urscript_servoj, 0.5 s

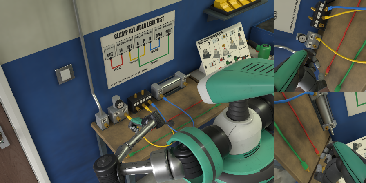R joints 68 91 -86 129 27 -60 45, 427 -394 67, 6 -46 -89, 99 13 0, 8, tips 17 31 106, 18 63 108, 6 43 74, -10 40 66, -21 39 60. L joints 70 51 -83 126 25 -87 49, 462 159 84, 14 43 -89, -95 31 0, 7, tips 18 -31 106, 18 -63 107, 7 -43 74, -10 -40 66, -22 -39 60. Torso joints 269. Base. Camera -374 671 1139, 66 -43 -62, -58 -81 -6
servoj([1.1847, 1.5807, -1.5035, 2.2569, 0.4627, -1.0434, 0.7898]) # right
rq_move(235) # right
set_thumb([0.017, 0.031, 0.106]) # right
set_index([0.018, 0.063, 0.108]) # right
set_middle([0.006, 0.043, 0.074]) # right
set_ring([-0.010, 0.040, 0.066]) # right
set_little([-0.021, 0.039, 0.060]) # right
servoj([1.2220, 0.8881, -1.4544, 2.2061, 0.4281, -1.5269, 0.8588]) # left
rq_move(236) # left
set_thumb([0.018, -0.031, 0.106]) # left
set_index([0.018, -0.063, 0.107]) # left
set_middle([0.007, -0.043, 0.074]) # left
set_ring([-0.010, -0.040, 0.066]) # left
set_little([-0.022, -0.039, 0.060]) # left
set_torso([0.269])
set_base([0.000, 0.000, 0.0000])

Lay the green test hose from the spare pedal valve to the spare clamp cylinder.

servoj([1.1501, 1.5544, -1.5270, 2.2631, 0.3960, -1.1558, 0.9548]) # right
set_index([0.017, 0.063, 0.107]) # right
set_middle([0.006, 0.044, 0.074]) # right
servoj([1.1262, 0.9546, -1.4750, 2.2310, 0.3384, -1.6566, 1.0622]) # left
rq_move(235) # left
set_middle([0.007, -0.044, 0.073]) # left
set_little([-0.021, -0.039, 0.059]) # left
set_base([0.000, 0.000, -0.0001])
